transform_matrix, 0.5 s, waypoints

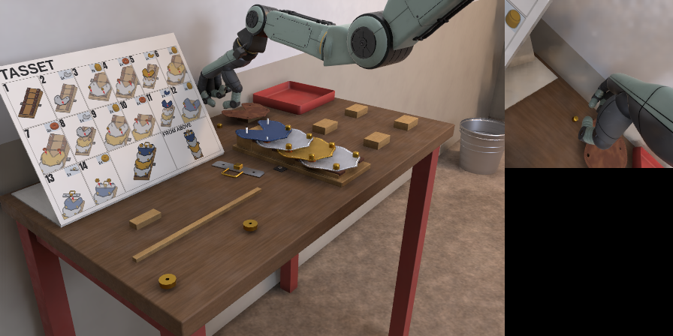R 823 39 851, 0 0 -100, 94 33 0, 12, tips 22 34 128, 23 78 130, 8 52 90, -13 48 80. Base. Camera -190 783 1277, 69 -58 -43, -65 -76 -1
matrix: -0.328 0.945 -0.004 0.823 0.945 0.328 0.002 0.039 0.003 -0.003 -1.000 0.851; gripper: 0.012; thumb: 0.022 0.034 0.128; index: 0.023 0.078 0.130; middle: 0.008 0.052 0.090; ring: -0.013 0.048 0.080
base: 0.000 0.000 0.000

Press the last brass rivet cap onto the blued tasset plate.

matrix: -0.320 0.947 0.003 0.823 0.947 0.320 -0.003 0.039 -0.004 0.002 -1.000 0.837; index: 0.023 0.077 0.131; middle: 0.008 0.053 0.090; ring: -0.014 0.048 0.080
